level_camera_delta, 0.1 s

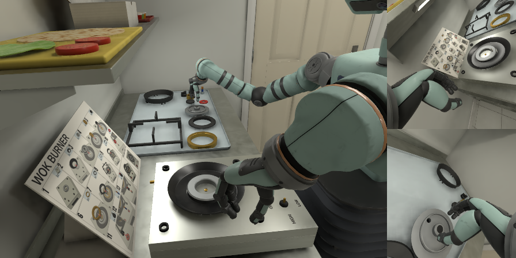R -9 440 1185, 0 100 0, -42 0 91, 44, tips 13 11 104, 20 68 106, 5 68 105. L 63 280 258, 1 100 0, 86 -1 -50, 17, tips 12 -24 104, 19 -54 106, 6 -54 105. Base. Camera 537, -2 47 88, 100 4 0

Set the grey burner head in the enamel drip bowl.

R503516506500500500501t500500500i500500500m500500500 L500500500500500500499t500499500i500500500m500500500 B500500500
